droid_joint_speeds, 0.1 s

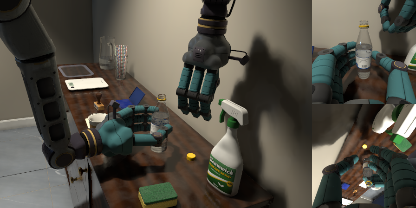R joints 29 65 39 57 -59 71 -155, 873 -376 202, 1 0 -100, -98 21 -1, 39, tips 0 -35 232, 37 32 234, 0 33 235, -37 33 235. L joints -27 99 -25 80 -5 -81 98, 874 -235 104, 83 -56 0, -56 -83 0, 53, tips 0 42 231, 37 -38 234, 0 -40 234, -37 -40 235. Torso joints 283. Camera 42 -506 548, 87 30 -39, 35 -94 6

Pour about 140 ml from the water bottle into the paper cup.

[-0.07, -0.23, 0.04, 0.00, 0.13, 0.22, -0.03, 0.80, 0.000, 0.000, 0.000, 0.000, 0.000, 0.000, 0.000, 0.000, 0.000, 0.000, 0.000, 0.000, 0.00, 0.00, 0.00, 0.00, 0.00, 0.00, 0.00, 0.82, 0.000, 0.000, 0.000, 0.000, 0.000, 0.000, 0.000, 0.000, 0.000, 0.000, 0.000, 0.000, 0.000]
